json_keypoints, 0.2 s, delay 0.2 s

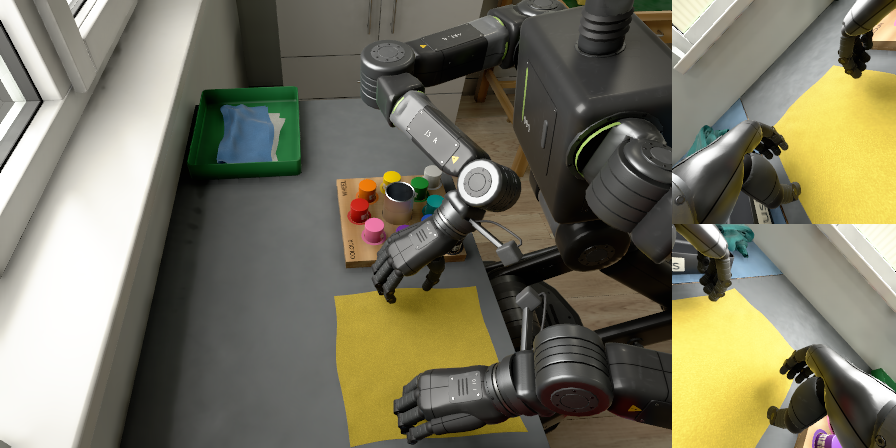R 345 227 37, 0 -1 -100, 96 28 0, 50, tips 15 14 124, 21 79 125, 4 79 125, -13 80 122, -28 81 109. L 331 431 37, 0 0 -100, -99 13 0, 50, tips 15 -14 124, 21 -79 125, 4 -79 125, -12 -80 122, -28 -81 109. Base. Camera 476 671 687, -1 -67 -74, -100 1 0
{"right": {"points": [345.0, 228.2, 156.9, 311.8, 217.4, 36.8, 378.8, 237.2, 36.9], "thumb": [14.9, 14.1, 124.0], "index": [21.0, 78.8, 125.0], "middle": [4.0, 79.2, 125.2], "ring": [-12.8, 79.6, 121.8], "little": [-27.9, 81.4, 109.0]}, "left": {"points": [331.3, 431.0, 156.8, 296.7, 435.4, 36.7, 366.0, 426.0, 36.8], "thumb": [15.0, -14.3, 124.3], "index": [20.9, -79.4, 125.2], "middle": [3.7, -79.0, 124.9], "ring": [-12.5, -79.5, 121.7], "little": [-27.6, -81.5, 109.0]}, "base": [0.0, 0.0, 0.000]}

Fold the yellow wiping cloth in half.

{"right": {"points": [346.5, 226.0, 155.3, 313.3, 215.3, 35.3, 380.4, 235.0, 35.3], "thumb": [15.0, 14.7, 124.0], "index": [21.0, 78.5, 125.0], "middle": [4.0, 78.7, 125.2], "ring": [-12.8, 79.5, 121.9], "little": [-27.8, 80.7, 109.0]}, "left": {"points": [332.6, 430.0, 155.6, 298.0, 434.4, 35.5, 367.4, 424.9, 35.6], "thumb": [15.0, -15.1, 124.3], "index": [20.9, -79.2, 125.2], "middle": [3.7, -78.6, 124.9], "ring": [-12.4, -79.0, 121.7], "little": [-27.6, -81.6, 109.0]}, "base": [0.0, -0.1, 0.000]}
